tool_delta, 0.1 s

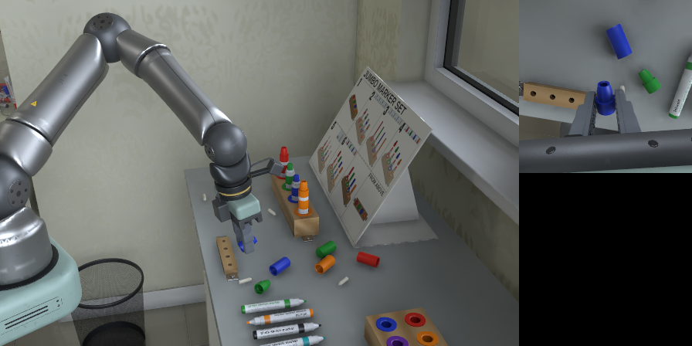R -44 689 1043, 12 99 6, 45 0 -89, 21. Base. Camera 763, -1 46 89, 100 2 0

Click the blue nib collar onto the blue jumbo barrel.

R548466484500532500479 B500500500
